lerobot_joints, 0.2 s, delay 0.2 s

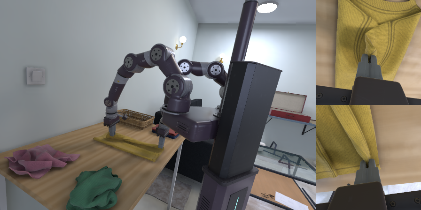R joints -54 49 32 95 0 4 15, 261 87 31, 0 1 -100, 62 -78 0, 3. L joints 27 40 54 61 25 26 -12, 448 345 53, 12 -15 -98, 61 -77 19, 4. Torso joints 782. Base. Camera -462 605 463, 83 -52 -19, -50 -85 14
{"right_j1.pos": -53.9, "right_j2.pos": 48.6, "right_j3.pos": 32.0, "right_j4.pos": 94.8, "right_j5.pos": 0.2, "right_j6.pos": 4.0, "right_j7.pos": 15.3, "right_grip.pos": 4, "left_j1.pos": 27.5, "left_j2.pos": 39.8, "left_j3.pos": 53.9, "left_j4.pos": 60.5, "left_j5.pos": 25.2, "left_j6.pos": 26.0, "left_j7.pos": -12.0, "left_grip.pos": 4, "t1.pos": 781.9, "forward.pos": 0.0, "left.pos": 0.0, "turn_left.pos": 0.0}

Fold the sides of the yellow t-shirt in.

{"right_j1.pos": -54.2, "right_j2.pos": 49.5, "right_j3.pos": 32.2, "right_j4.pos": 94.2, "right_j5.pos": 0.1, "right_j6.pos": 3.5, "right_j7.pos": 15.6, "right_grip.pos": 4, "left_j1.pos": 28.7, "left_j2.pos": 43.0, "left_j3.pos": 55.3, "left_j4.pos": 57.3, "left_j5.pos": 29.1, "left_j6.pos": 25.1, "left_j7.pos": -16.8, "left_grip.pos": 4, "t1.pos": 782.0, "forward.pos": 0.0, "left.pos": 0.0, "turn_left.pos": 0.0}
